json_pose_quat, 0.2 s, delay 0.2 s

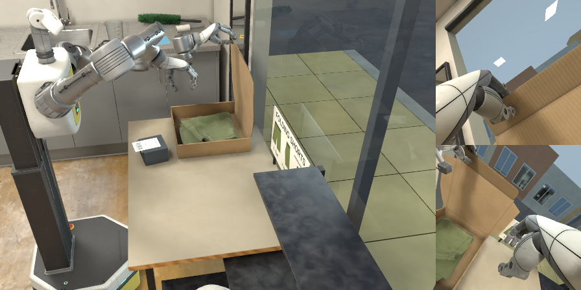R 567 -141 382, 17 -1 -98, 98 -7 17, 45, tips 14 20 134, 25 82 135, 6 82 135, -11 82 131. L 843 149 447, 90 -4 -44, -44 2 -90, 3, tips 17 -41 134, 25 -63 137, 6 -58 136, -11 -60 132. Base. Camera 351 -1647 1139, 19 80 -57, 97 -23 0
{"right": {"position": [0.567, -0.141, 0.382], "rotation": [0.063, 0.728, 0.680, 0.061], "gripper": 0.045, "thumb": [0.014, 0.020, 0.134], "index": [0.025, 0.082, 0.135], "middle": [0.006, 0.082, 0.135], "ring": [-0.011, 0.082, 0.131]}, "left": {"position": [0.843, 0.149, 0.447], "rotation": [0.365, -0.587, 0.613, -0.384], "gripper": 0.003, "thumb": [0.017, -0.041, 0.134], "index": [0.025, -0.063, 0.137], "middle": [0.006, -0.058, 0.136], "ring": [-0.011, -0.060, 0.132]}, "base": [0.000, 0.000, 0.000]}

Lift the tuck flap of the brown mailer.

{"right": {"rotation": [0.062, 0.728, 0.680, 0.060], "thumb": [0.013, 0.020, 0.134], "index": [0.025, 0.081, 0.135]}, "left": {"position": [0.843, 0.149, 0.442], "rotation": [0.386, -0.573, 0.599, -0.405], "gripper": 0.000, "thumb": [0.016, -0.051, 0.131], "index": [0.023, -0.052, 0.133], "middle": [0.007, -0.053, 0.133], "ring": [-0.012, -0.054, 0.130]}}
